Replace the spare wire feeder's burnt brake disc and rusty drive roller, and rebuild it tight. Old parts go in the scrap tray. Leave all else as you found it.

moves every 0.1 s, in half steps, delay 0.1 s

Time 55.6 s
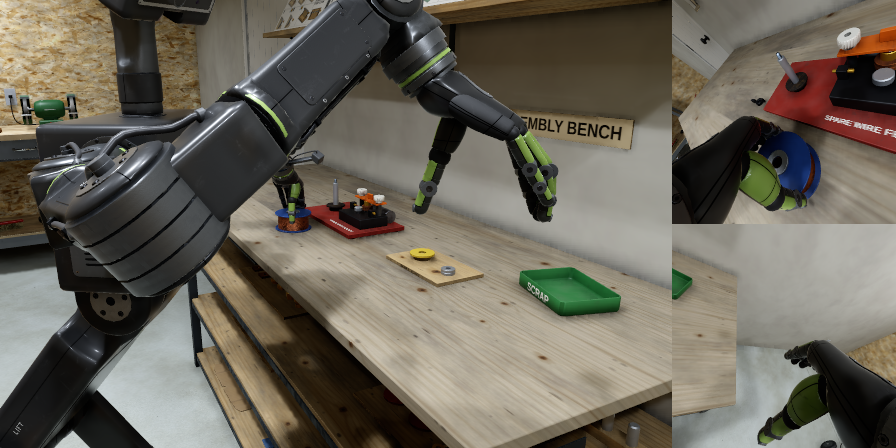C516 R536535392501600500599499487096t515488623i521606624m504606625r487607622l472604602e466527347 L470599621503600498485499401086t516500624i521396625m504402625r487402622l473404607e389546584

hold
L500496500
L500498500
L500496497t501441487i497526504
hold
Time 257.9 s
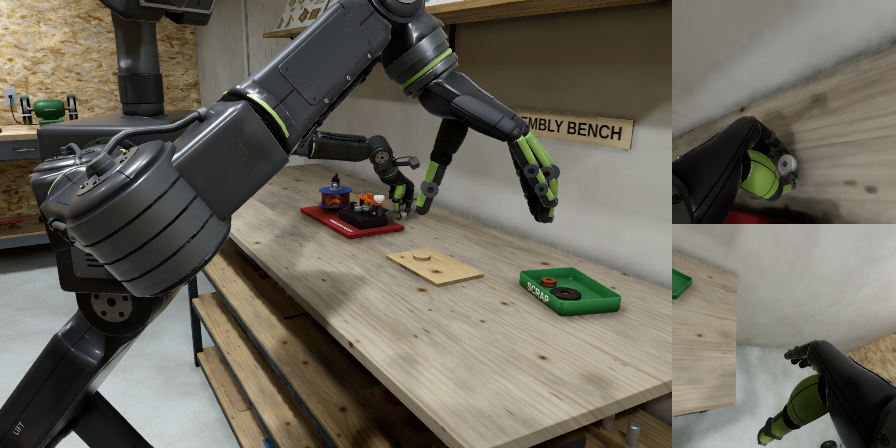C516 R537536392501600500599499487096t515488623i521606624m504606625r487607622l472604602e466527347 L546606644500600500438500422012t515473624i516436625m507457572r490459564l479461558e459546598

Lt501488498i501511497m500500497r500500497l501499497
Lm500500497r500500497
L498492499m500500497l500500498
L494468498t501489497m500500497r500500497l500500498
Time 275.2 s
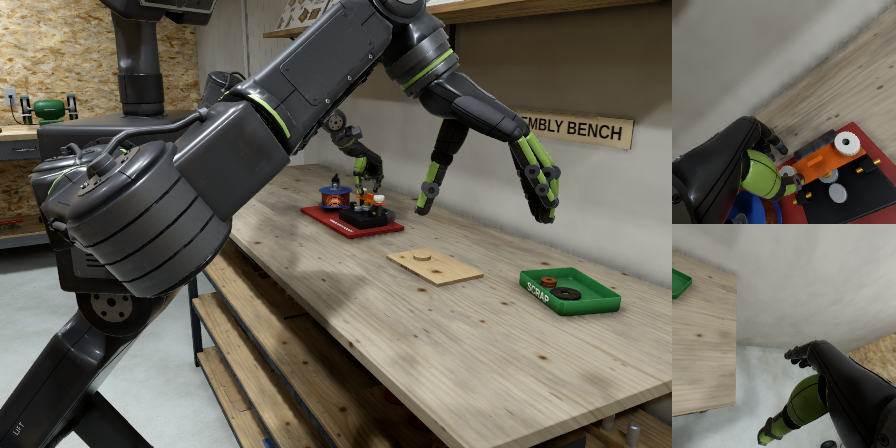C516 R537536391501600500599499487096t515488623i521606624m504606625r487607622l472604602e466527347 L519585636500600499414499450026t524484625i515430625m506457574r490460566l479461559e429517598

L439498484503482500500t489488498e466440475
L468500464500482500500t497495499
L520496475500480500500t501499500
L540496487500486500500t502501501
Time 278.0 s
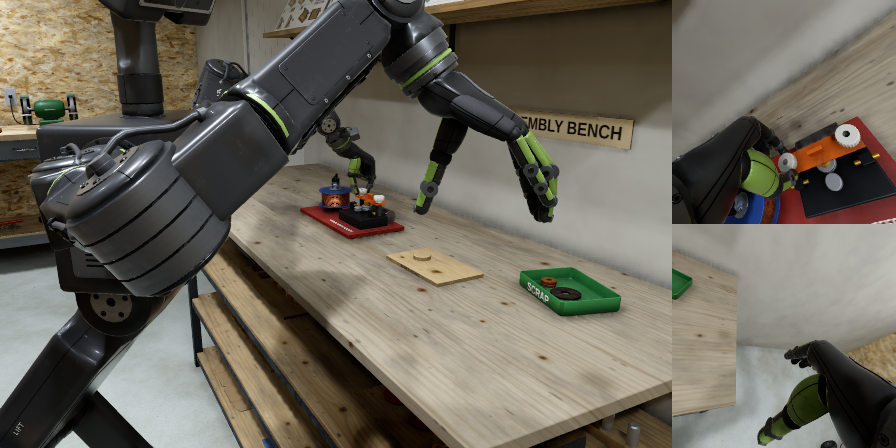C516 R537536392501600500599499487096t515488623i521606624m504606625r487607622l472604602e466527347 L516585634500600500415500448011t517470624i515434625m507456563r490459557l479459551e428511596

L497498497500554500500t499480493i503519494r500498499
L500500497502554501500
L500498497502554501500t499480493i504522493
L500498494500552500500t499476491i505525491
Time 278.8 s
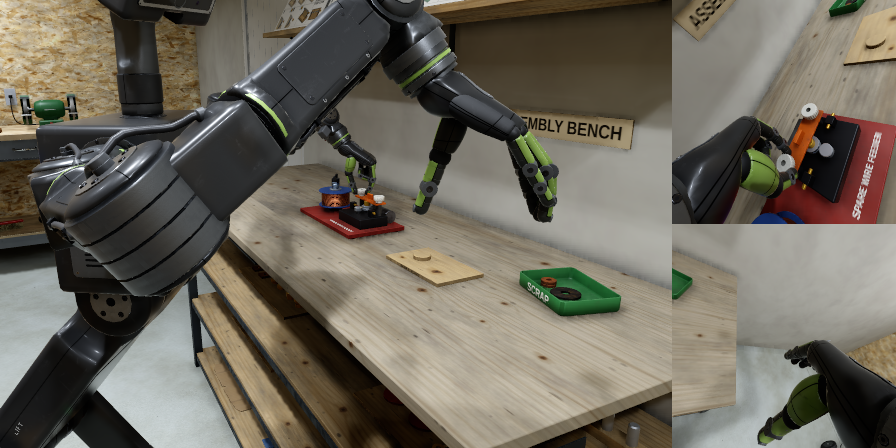C516 R536536391501600500599499487096t515488623i521606624m504606625r487607622l472604602e466527347 L515585633500600499404500526007t516469624i518439624m507455563r490457556l478459551e432530600

L501498508503518500500t503464483
L502498510503516500500
L503496508501514498500
L503496508501518498500
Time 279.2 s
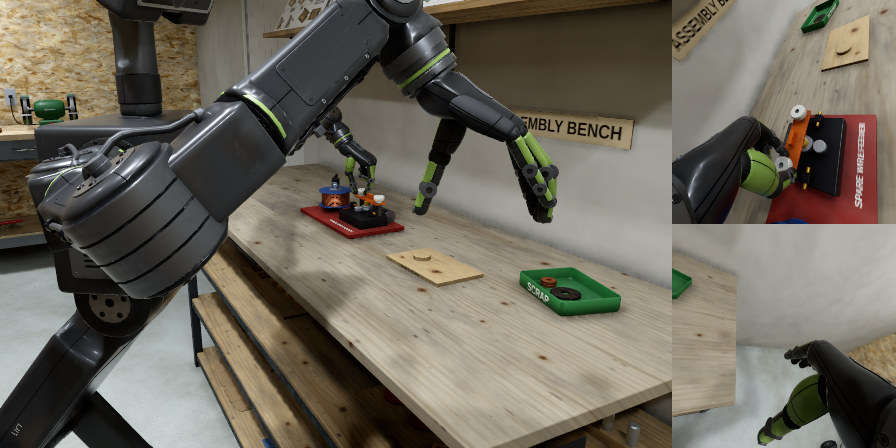C516 R536536391501600500599499487096t515488623i521606624m504606625r487607622l472604602e466527347 L515585632500600499408500539006t517468624i516439624m507455563r490457556l478459551e435532601

L503498508503530500500
L503498508503542500500
L503496508503548500500t498466483
L503498508503546500500
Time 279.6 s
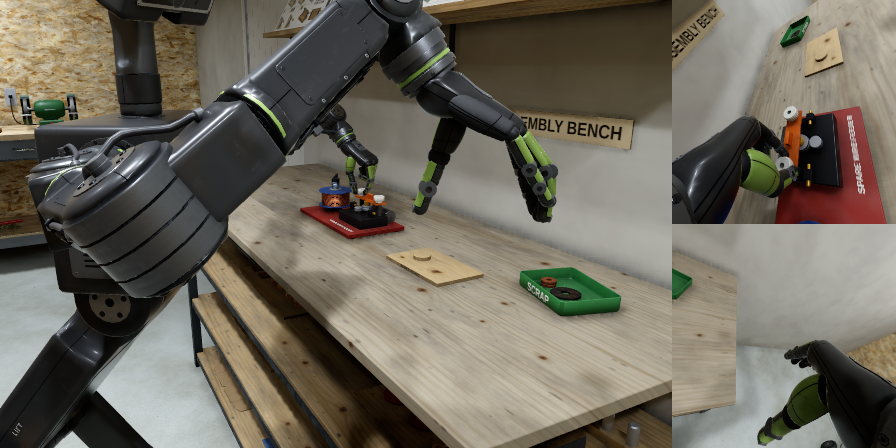C516 R536535391501600500599499487096t515488623i521606624m504606625r487607622l472604602e466527347 L515585633500600499422500562005t521467623i516439624m507455563r490457556l478459551e447536600

L503498505500530500500
Lt492468484i506530484
hold
L502496504503498500500t490469485
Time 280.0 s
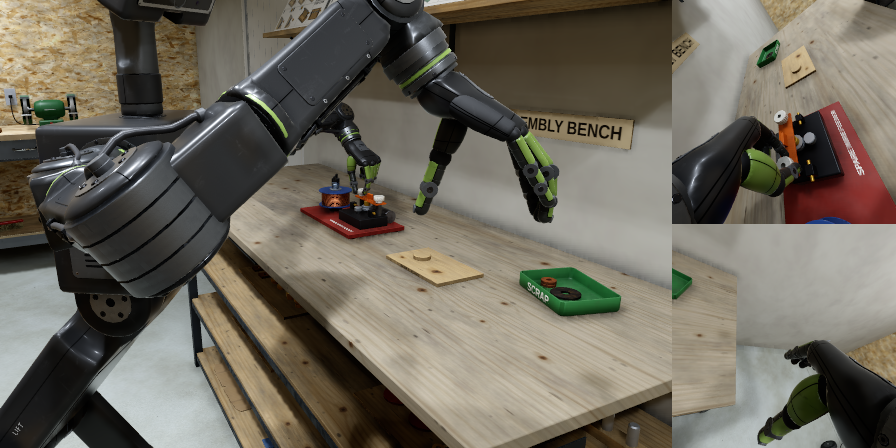C516 R537536391501600500599499487096t515488623i521606624m504606625r487607622l472604602e466527347 L515585633500600499435501576003t524465623i516439624m507455563r490457556l478459551e454539599

hold
hold
L503500505t496477490i505524489
Lt496492497i501508497
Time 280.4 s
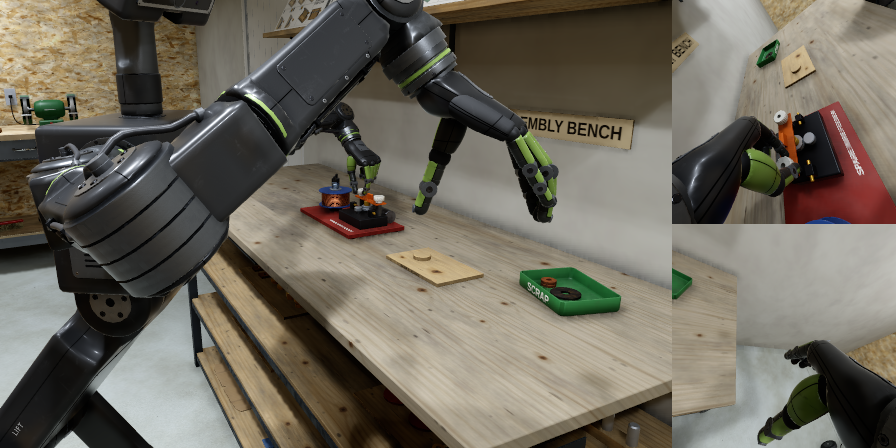C516 R536535391501600500599499487096t515488623i521606624m504606625r487607622l472604602e466527347 L515586633500600499435501576004t524465623i515439624m507455563r490457556l478459551e454539599

L502500504t499501500i500499500
L502500504503494500500t499503500i500497500
L502498504502466501500t498504500i500496500
L500496503502436501500t493509501i500493501m500499503r500502504l500500503
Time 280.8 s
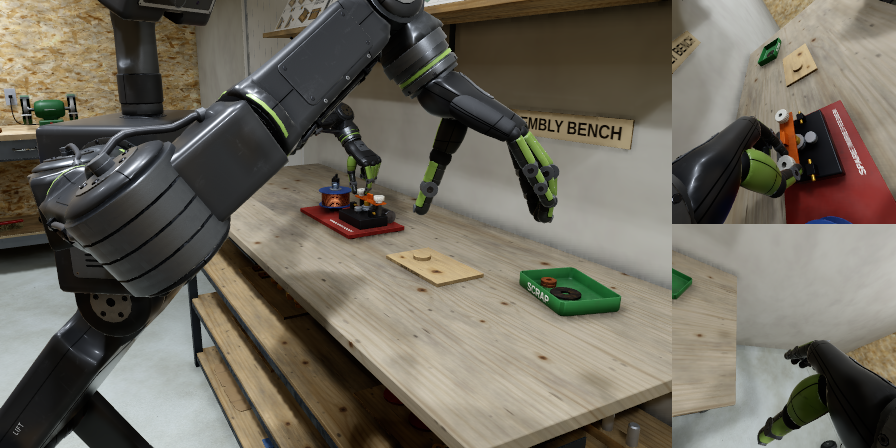C516 R537536392501600500599499487096t515488623i521606624m504606625r487607622l472604602e466527347 L516586634500600500428500569010t527470623i515435624m507455563r490457556l478459551e450537600

L496494502502424501500t489509501i500493501m500502507l500501503
L494494498500422500500t487508501i499496501m500502508r500502507l501502506
L497496497501420498500t494502500i500500501m500501507r500500504l500501503
L497498497501420498500t499499500r500500504l500500503
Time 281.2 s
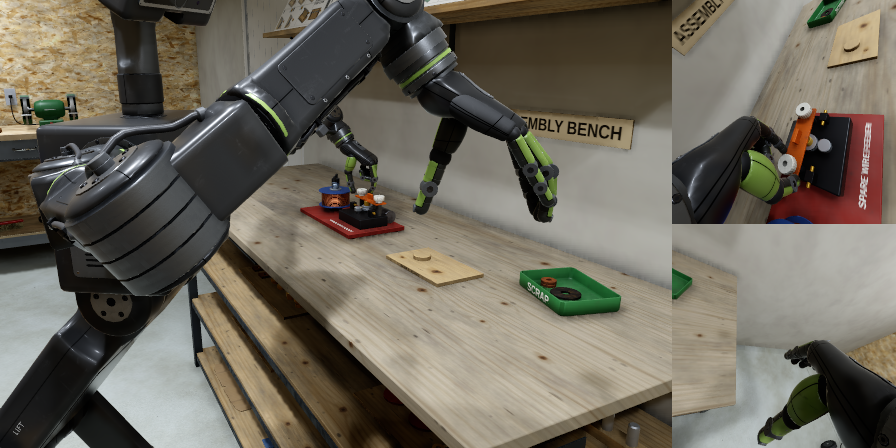C516 R537536392501600500599499487096t515488623i521606624m504606625r487607622l472604602e466527347 L516585634499600500402499519021t514479624i515429625m507457571r490459563l479460556e431528600

L498496499501422498500l500500502
L497496500501426498500m500499502r500500502
L498496499501430498500l500500502e499436483
L500496497501434498500r500501501
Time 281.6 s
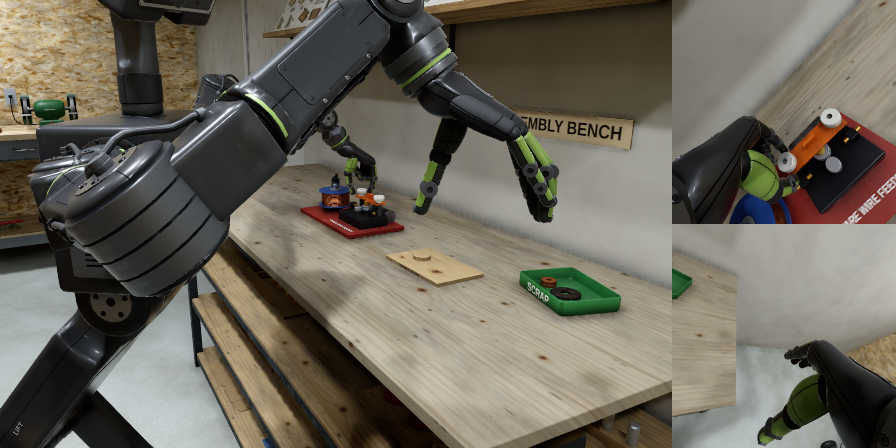C516 R537536392501600500599499487096t515488623i521606624m504606625r487607622l472604602e466527347 L515585634499600500407500464019t515477624i515429626m507456574r490459565l478460558e426515597

L501496498500436500500r500501501l501500501
L501496498498438499500
L501496498500440497500
L500496497501460498500
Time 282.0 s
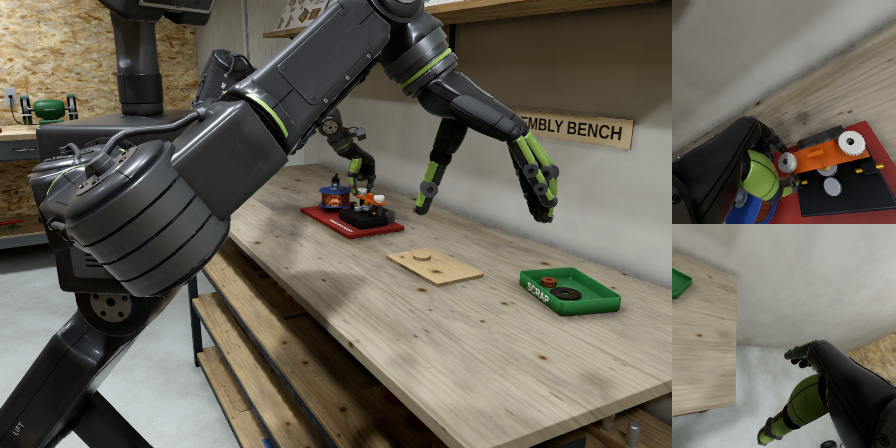C516 R537536392501600500599499487096t515488623i521606624m504606625r487607622l472604602e466527347 L516585634500600500432500427019t515477624i515430626m507456574r490460566l479460559e434503593

L498496499501484498500
hold
hold
L498498499500480500500t500496500i500506499
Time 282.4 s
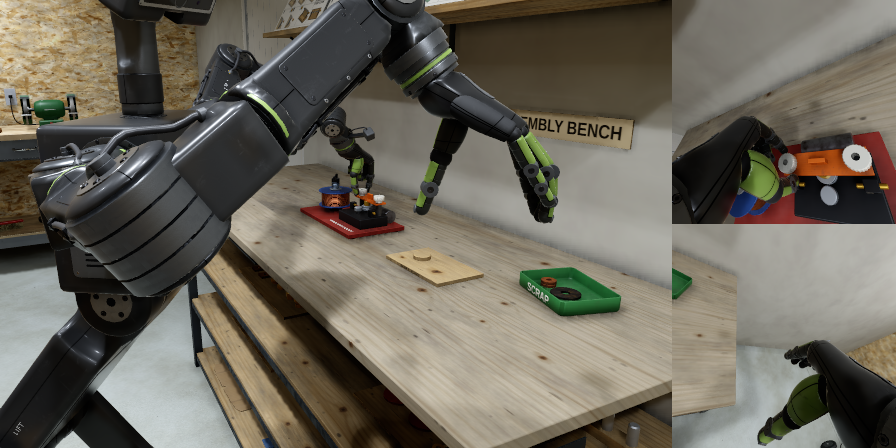C516 R537536392501600500599499487096t515488623i521606624m504606625r487607622l472604602e466527347 L516585634500600500437500422019t515477624i515430626m507456574r490460566l479460559e435502592

L500498497500464500500
L500498497500474500500t500496500i500505500
Lt500497500i500499500
L497498497500498500500t500497500i500499500
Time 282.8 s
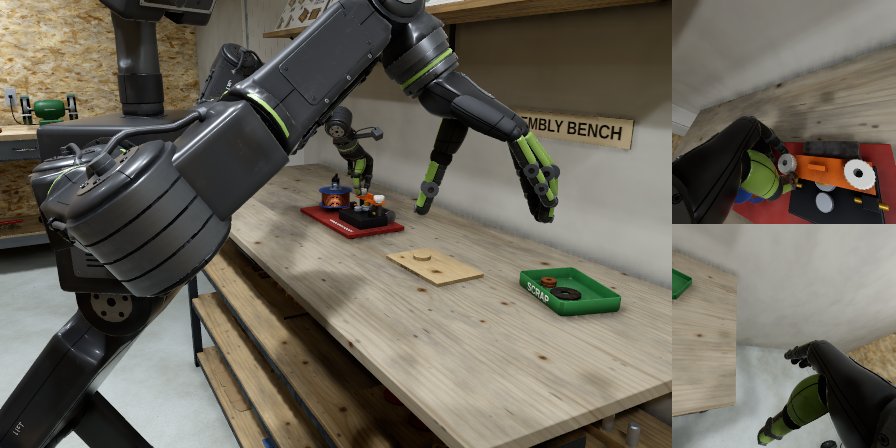C516 R537536392501600500599499487096t515488623i521606624m504606625r487607622l472604602e466527347 L516585634500600500451500413014t515473624i515433626m507456574r490460566l479460559e438502592

Lt500495499i500508498
Lt501482494i503523493m500501497r500499498l500500498
Lt503469487i506535485r500500497
Lt504465484i507538481m500500497r500500497l500500497
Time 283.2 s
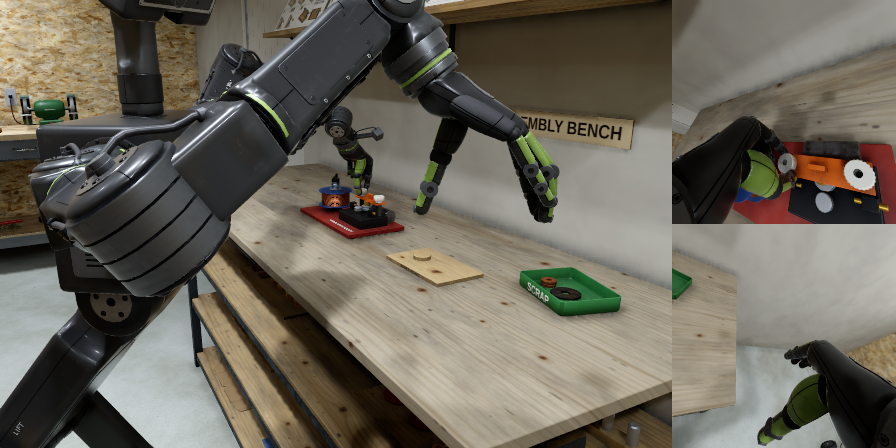C516 R537536392501600500599499487096t515488623i521606624m504606625r487607622l472604602e466527347 L516586634500600500452500412010t515471624i515435625m507457572r490460564l479460558e438502592

L497496497t504465484i507537482m500500497r500500497
Lm500500497r500500497l501500498
Lm500500497r500500497l501499498
L498496499500504500500m500500497r500500497l500499498
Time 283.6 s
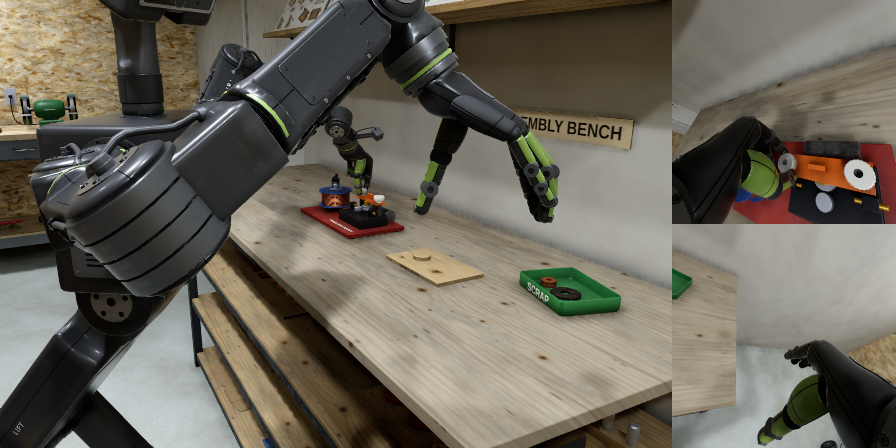C516 R537536392501600500599499487096t515488623i521606624m504606625r487607622l472604602e466527347 L516586634500600500452500412009t515470624i515435625m507456569r490460561l479460555e438502592

L498496499500522500500
L497496497500540500500m500500497r500499497l500500498
L497498497500550500500
L498498496500552500500t501466484m500500497l500499498
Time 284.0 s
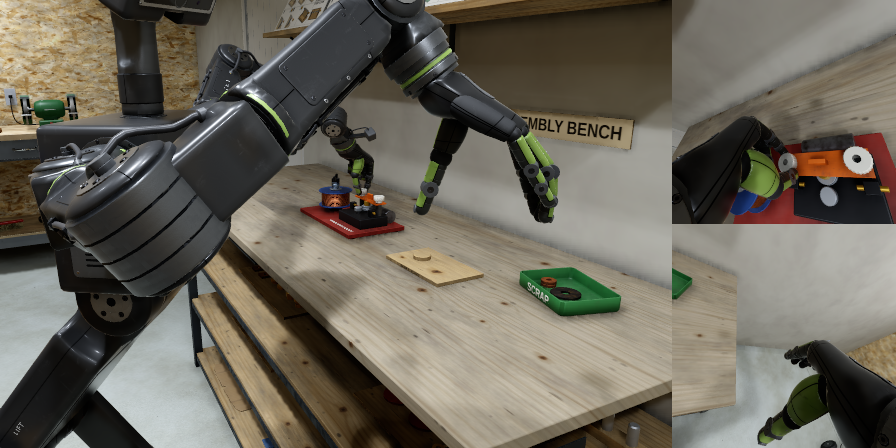C516 R537536392501600500599499487096t515488623i521606624m504606625r487607622l472604602e466527347 L515586634500600500432500427009t520469624i515435625m507456565r491459557l479459553e434503593

L498498496500552500500
L498498496500552500500t497467485i508538481m500499498r499499499l500499499
L498498496499554502500
L496498499499552502500
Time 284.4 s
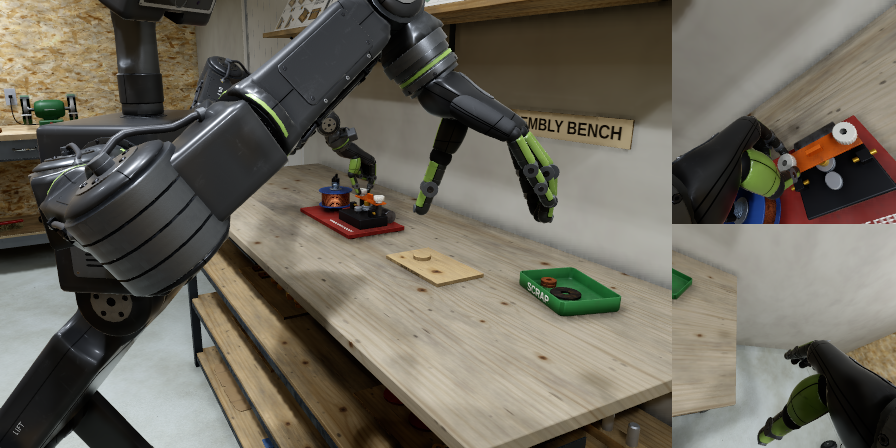C516 R537536391501600500599499487096t515488623i521606624m504606625r487607622l472604602e466527347 L516586634500600500410500457008t521468623i515436625m507456563r490458556l478458551e428512596

L496498499500552500500t495468485r500498499
L492498503502552501500
L491498508502552501500t494469485i506532483r500499500
L487496515502552501500t499478489i506526486
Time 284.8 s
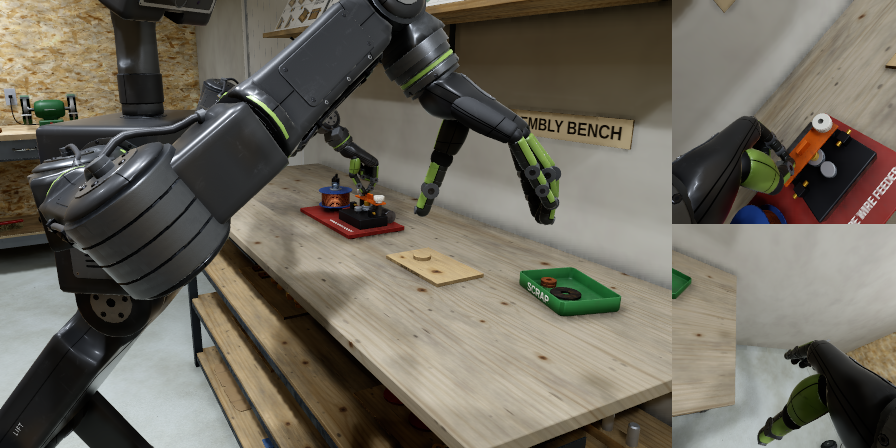C516 R537536391500600500599500487096t515488623i521606624m504606625r487607622l472604602e466527347 L518586631500600499400500491000t522453618i517448622m507455562r490457556l478458551e427521598

L487496515502552501500i505526486
L487496515502550501500t492511507i498490503m499501512r500503510l501503508
L487498515502550501500t491510507
L488498514502550501500t490509506
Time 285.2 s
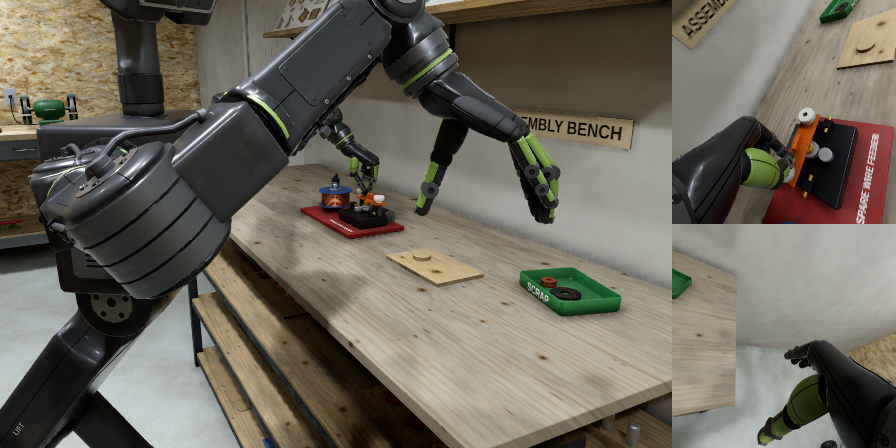C516 R537536391501600500599499487096t515488623i521606624m504606625r487607622l472604602e466527347 L517585632500600499404501529000t525449619i516442624m506457569r490459561l479460556e432529600

L489500512502550501500t490508505l500500502
L491500513502550501500t491502500i502513496m500500499r500500499l500499500
L491500513502540501500t493489493i505527489m500500497r500500497l500500498
L491500511502520501500t495480486i507535481m500500497l501500497
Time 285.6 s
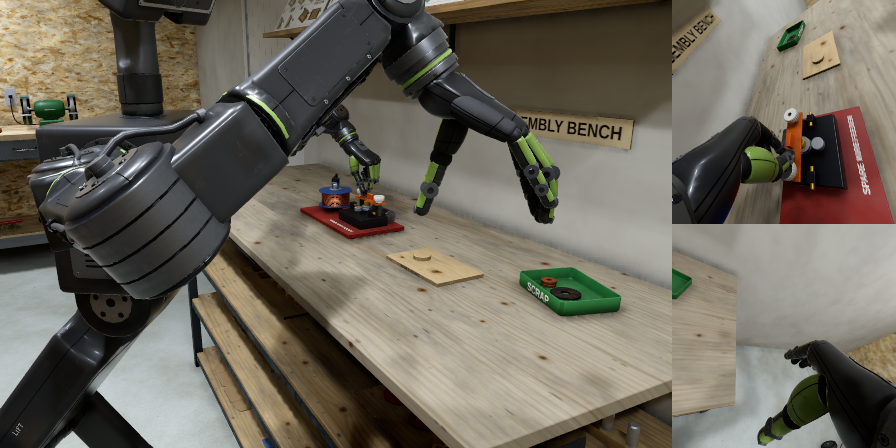C516 R537536391501600500599499487096t515488623i521606624m504606625r487607622l472604602e466527347 L517585632501600499423501564000t526444618i516442624m506457573r490460564l479461559e446536600

Lt495481488i507532482m500500497r500500497l501500497
Lt495483489m500500497r500500497
L497498500500500500500m500500497r500500497l500500498
Lm500500497r500500497l500500498
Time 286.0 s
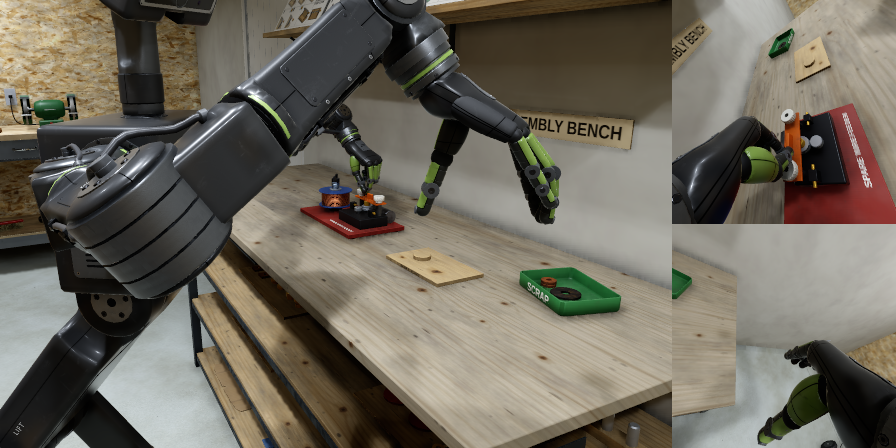C516 R537536391501600500599499487096t515488623i521606624m504606625r487607622l472604602e466527347 L517585632502600499426502567000t526442617i516445623m506456569r490460561l479461555e448536600

Li506529483m500500497l500499498
Lm500500497r500499497l500499498
Lm500500497l500499498
Li506527484m500500497l500499498
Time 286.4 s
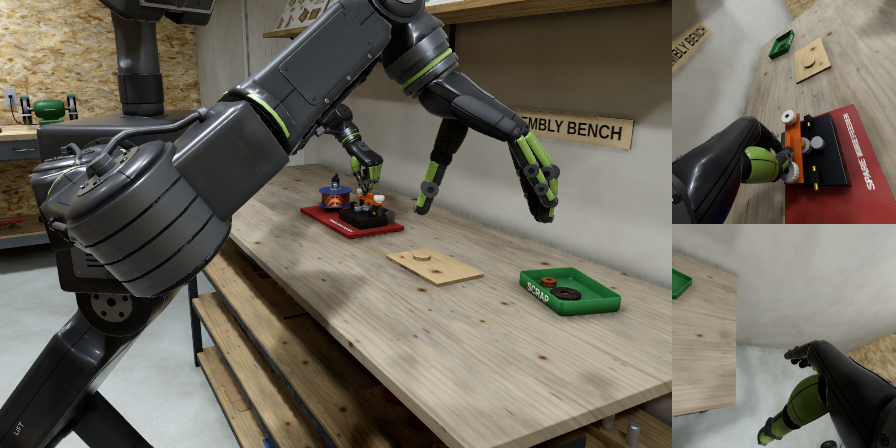C516 R537536391501600500599499487096t515488623i521606624m504606625r487607622l472604602e466527347 L518586632502600499426502567000t527441617i517446623m506456565r490459557l479460552e448536600

L490492505t489517507i498492503m500500502r500500503l500501502
L490480505t489517506i498495503m500500509r500501509l500502507
L492470503t490514505m500500507r500500506l501501505
L493472502i500501500m500500506r500500505l500500505
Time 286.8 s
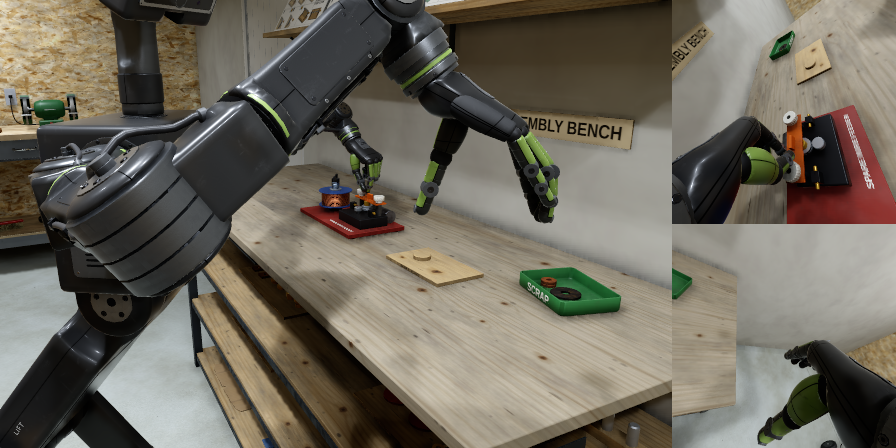C516 R537536392501600500599499487096t515488623i521606624m504606625r487607622l472604602e466527347 L517582633502600499426502567000t520452621i515440626m506457571r490460564l479461557e448536600

L496480499t498492496i503517493m500500501r500499500l500500501
L497488497t502475487i505529485m500500497r500500498l500499498
Lt503469482i507532480m500500497
Lt503470483m500500497r500500497
